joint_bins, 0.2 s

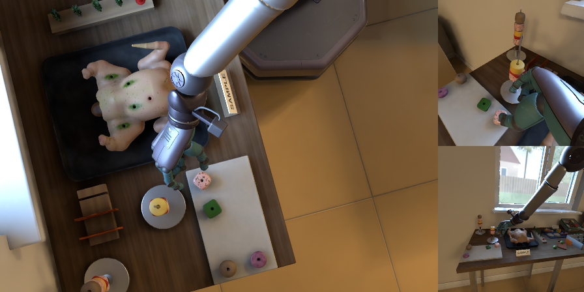R joints -32 57 -26 92 -52 -29 105, 656 229 110, 7 54 -84, 99 -12 1, 29, tips 15 16 124, 15 77 125, 6 43 74, -10 40 66, -22 39 60. Torso joints 788. Camera 667 311 1333, -7 -7 -99, -69 72 0

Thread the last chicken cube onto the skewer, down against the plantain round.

132 137 131 121 120 122 123 77 128 128 128 128 128 128 128 128 128 128 128 128 128 128 128 128
